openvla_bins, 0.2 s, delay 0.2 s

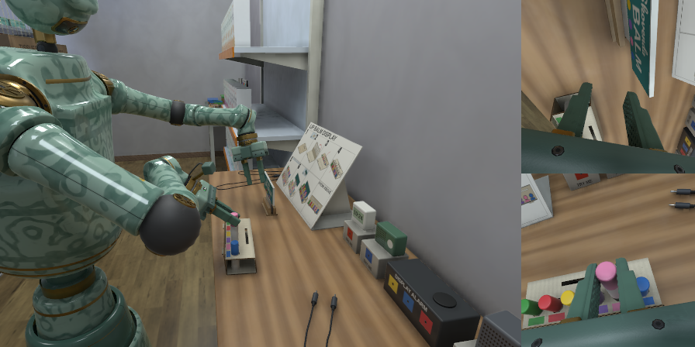R -67 115 804, 79 55 27, 9 34 -94, 19. L -16 22 1049, 20 98 4, 93 -18 -32, 36. Base. Camera 506, -1 -94 -33

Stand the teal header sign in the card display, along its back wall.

128 128 128 128 128 128 35 134 118 148 109 105 137 82 128 128 128
